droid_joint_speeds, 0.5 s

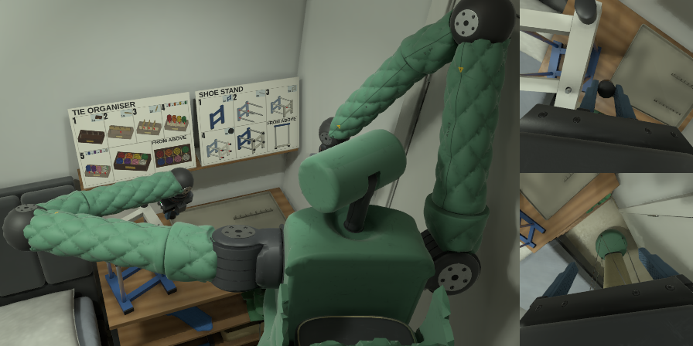R joints 166 -1 -146 139 -15 30 -134, 444 -15 581, 0 0 -100, 0 -100 0, 110. L joints 66 78 -87 125 55 -76 90, 610 466 300, 24 19 -95, 59 -81 -1, 29. Torso joints 929. Base. Camera -689 285 1579, 77 -7 -64, -3 -100 7

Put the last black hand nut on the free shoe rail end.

[-0.01, 0.00, -0.01, -0.01, 0.00, 0.00, 0.00, 0.00, 0.03, 0.29, 0.09, 0.13, 0.26, 0.05, -0.26, 1.00, 0.000, 0.000, 0.000, 0.000]
